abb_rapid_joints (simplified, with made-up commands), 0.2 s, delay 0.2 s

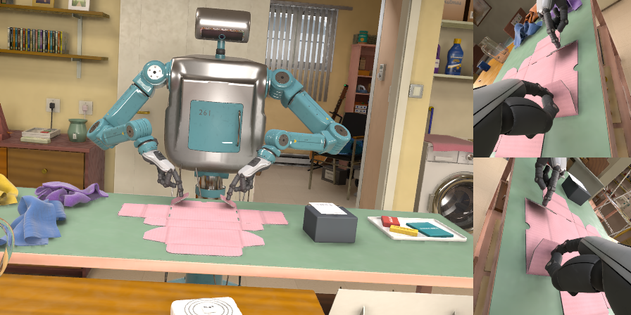R joints 19 38 -27 119 51 -71 -16, 407 -162 34, 0 0 -100, 56 83 0, 0, tips 32 78 94, 29 111 120, 6 40 64. L joints 41 47 -60 120 47 -58 8, 403 115 33, 0 0 -100, -58 81 0, 0, tips 32 -78 94, 29 -111 121, 5 -40 64. Torso joints 305. Base. Camera 2008 -30 460, -98 6 -18, 5 100 8
T_ROB_R: MoveAbsJ [18.8,38.4,-27.1,119.3,51.3,-71.1,-15.7], v10, fine, tool0;
T_ROB_R: g_MoveTo 0.0;
T_ROB_R: Set_thumb [32.3,78.3,94.5];
T_ROB_R: Set_index [29.5,111.2,120.5];
T_ROB_R: Set_middle [5.7,40.1,64.2];
T_ROB_L: MoveAbsJ [40.9,46.7,-59.5,120.0,47.2,-57.8,8.2], v10, fine, tool0;
T_ROB_L: g_MoveTo 0.0;
T_ROB_L: Set_thumb [32.3,-78.3,94.0];
T_ROB_L: Set_index [29.3,-110.8,121.2];
T_ROB_L: Set_middle [5.1,-40.2,63.9];
Set_torso [304.9];
Set_base [0.0,0.0,0.0];

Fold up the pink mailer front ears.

T_ROB_R: MoveAbsJ [18.0,36.6,-29.0,116.8,48.9,-68.8,-16.8], v50, fine, tool0;
T_ROB_R: Set_thumb [32.2,78.3,94.4];
T_ROB_R: Set_index [28.6,111.3,120.4];
T_ROB_R: Set_middle [5.7,40.1,64.1];
T_ROB_L: MoveAbsJ [39.6,44.1,-60.8,117.1,44.4,-56.3,8.0], v60, fine, tool0;
T_ROB_L: Set_thumb [32.2,-78.3,94.0];
T_ROB_L: Set_index [29.3,-110.8,120.2];
T_ROB_L: Set_middle [5.1,-39.8,64.4];
Set_base [-0.1,0.1,0.0];
